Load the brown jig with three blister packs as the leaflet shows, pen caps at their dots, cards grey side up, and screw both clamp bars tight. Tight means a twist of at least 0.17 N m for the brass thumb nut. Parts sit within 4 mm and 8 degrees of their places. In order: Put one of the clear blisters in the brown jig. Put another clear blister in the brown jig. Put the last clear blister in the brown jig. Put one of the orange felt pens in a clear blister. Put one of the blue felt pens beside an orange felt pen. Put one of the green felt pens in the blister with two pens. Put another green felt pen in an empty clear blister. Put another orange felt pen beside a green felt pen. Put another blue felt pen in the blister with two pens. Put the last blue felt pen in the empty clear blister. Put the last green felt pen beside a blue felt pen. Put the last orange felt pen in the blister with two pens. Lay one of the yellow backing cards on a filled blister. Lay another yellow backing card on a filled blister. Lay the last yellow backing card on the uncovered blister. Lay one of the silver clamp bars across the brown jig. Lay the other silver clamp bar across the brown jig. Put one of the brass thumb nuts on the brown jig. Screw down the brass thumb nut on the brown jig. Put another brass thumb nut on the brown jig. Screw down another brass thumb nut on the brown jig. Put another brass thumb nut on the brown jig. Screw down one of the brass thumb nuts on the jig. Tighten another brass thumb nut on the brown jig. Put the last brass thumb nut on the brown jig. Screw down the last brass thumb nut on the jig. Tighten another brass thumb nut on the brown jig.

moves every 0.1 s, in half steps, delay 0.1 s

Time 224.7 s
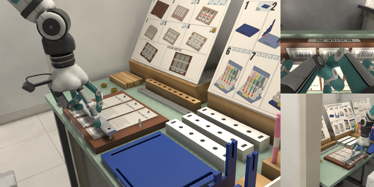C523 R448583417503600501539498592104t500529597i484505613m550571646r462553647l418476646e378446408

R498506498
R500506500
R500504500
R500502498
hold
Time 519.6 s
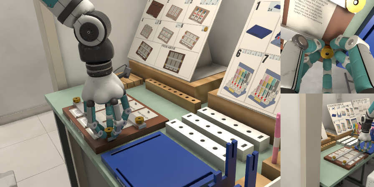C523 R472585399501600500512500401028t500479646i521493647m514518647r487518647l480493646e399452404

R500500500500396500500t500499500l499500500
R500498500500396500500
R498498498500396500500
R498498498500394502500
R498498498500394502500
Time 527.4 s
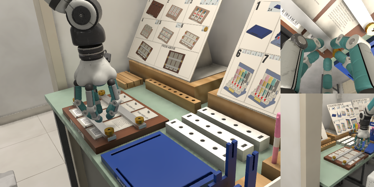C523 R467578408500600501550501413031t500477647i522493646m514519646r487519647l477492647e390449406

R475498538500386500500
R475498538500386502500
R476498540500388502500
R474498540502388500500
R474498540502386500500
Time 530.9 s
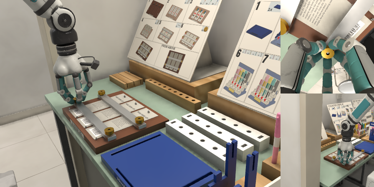C523 R439585454501600499401501490021t500483647i517493648m512515648r489516647l483496648e381447418

R500498498500604500500i488507493m489491493l514500493
R500498498500606500500r506490494l514499493
R500498498500608500500r505490494
R500498498500610500500i489507493m488493493l514499493
R500498498500610500500
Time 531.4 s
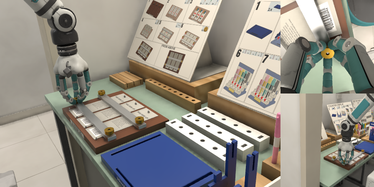C523 R439586454500600499435501576019t500483646i517493647m513513647r491514646l483496646e382447418

R500496498500610500500
R500496498500610500500t500509495i488509492m486493492r505489493l515500492
R500498500500610500500t500510494i487509491m485492491r506487492l516501491
R498496500500610500500t500511493i485510490m483490490r506485491l517502490
R500496500500610500500t500511494m483491490r506485492l517501491
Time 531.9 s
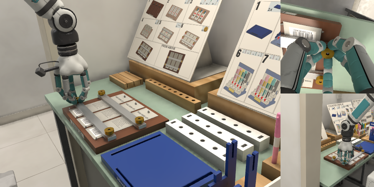C523 R439586454499600499530501596019t500483646i516493646m513513646r491515646l485494646e382447418

R500496500500610500500i487511491r505485492
R500496500500610500500t500512494i488514492m486491491r502483492l518498491
R500496498500610500500i490517492r499482493l519495491
R500496498500608500500i491518492r498481492l520493490
R500496498500606498500m485492492r497480492l520492490
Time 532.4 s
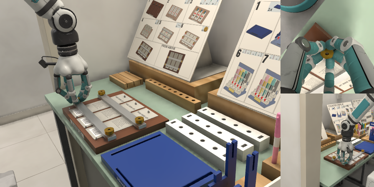C523 R439586454499600500596501526018t500483646i513490646m511513645r495517646l483499646e382447418

R500496498500606498500r497479491l521491490
R502498500502608500500m481494491r501482491
R504498499502608500500m479494490r503481490l517501490
R499498494500604500500i492512493m481497491r503479489l514509490
R496498493500572500500t501510494i493507495m485495492l511516492
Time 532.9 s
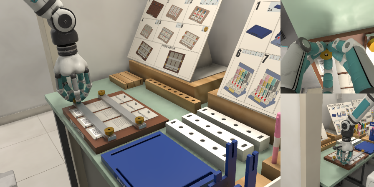C523 R440585455500600501576501436018t500484646i514498645m510511645r490517647l490484645e382447418

R494500493500532502500i494501497m487495493r503477489
Ri494500497m486496493l512515491
hold
R494500491498500500500t500508495i495501497m489496494r505481490l511511492
Rt500503498i498501499m495498498r502492497l505505497
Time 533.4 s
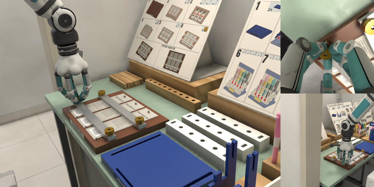C523 R440585455501600502552501414017t500485645i513499644m509512645r489517647l489486645e381447418

R494500493498498502500t500500499i500501500m500499500r500501500l499500500
R494500493500494502500t500499500i500501500m500501500
R494500493500488500500i500501500r498500500
R494500493500458500500i500500499m499501499r498500500l499501500
R497500495498420502500t500499500i502500499m500502499r498502500l498501500
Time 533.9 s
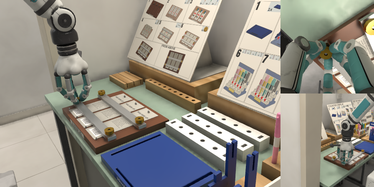C523 R440585455501600501555501417022t500482646i515499645m511513646r489519648l487484645e381447418

R497500495498400502500t500498500i503499499m501503499r498503500l497500500
R497500495500394500500t500498499i503499499
R497500496500414500500m501501500r499501500
R500500498500456500500t500499499
hold
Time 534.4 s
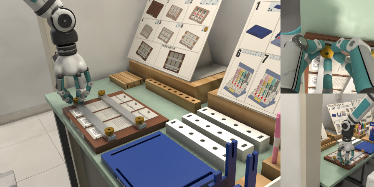C523 R439585454500600501598501482027t500480645i519499644m512516645r486521648l484484646e381447418

Ri500499501l499501500
R500498498500500500500t500499501i501497502m501501501r500499499l497504500
Rt500500502i501495503m500501502r502495499l499510501
R500498498500502500500t500502501i498497502m499499501r503494499l501509501
R500498498500504500500t500503501i496499501m498497501
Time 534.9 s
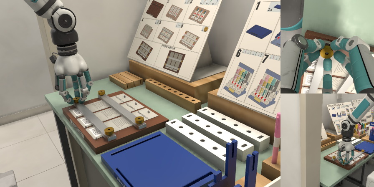C523 R439585454499600500599501487027t500479646i520495646m512517646r487518647l482491646e382447418

R500498498500506500500t500505500i495501500m497496500r503495500l500502500
R500500498500510500500t500503500i495502500m497496500r503496500
R500500498500518500500t500499500i497501500m500500499r500500499
R500500498500540500500t500505497i494502496m495494496r504494496l508503496
R500500498500572500500t500510495i488504493m491489493r507489493l514505493
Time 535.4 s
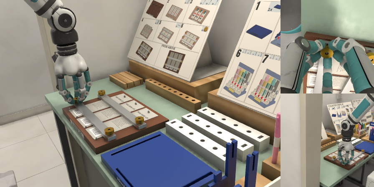C523 R439585454499600500597501475022t500480647i516494648m511515647r489516647l481494647e382447418

R499500496500594500500i489505493m491490493l514504493
R499498496502602500500i490507494r504487493l514501493
R500498498502604500500t500509495i489511492m488493493r502484492l516498492
R500498498500606500500t500510495i489515492m485494493r500481492l518494492
R500498498500586500500t500511494i488517490m482495492r501480491l520490491
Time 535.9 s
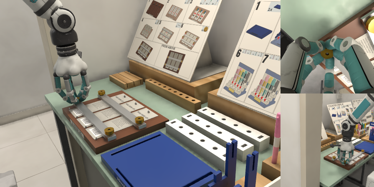C523 R439586454500600501543501410018t500483646i513491646m514508645r495517646l482502646e381447418

R498498498500546500500t500511494i489514491m482498493r500480491l522486491
Ri490515492m481500494r498478491l522491490
Ri491515492m480501493r497477490
Ri492516492l522494489
Rt500505497i495508496m492497496r502490495l512499494
Rt500501500i499501500m499500500r500499500l501500500
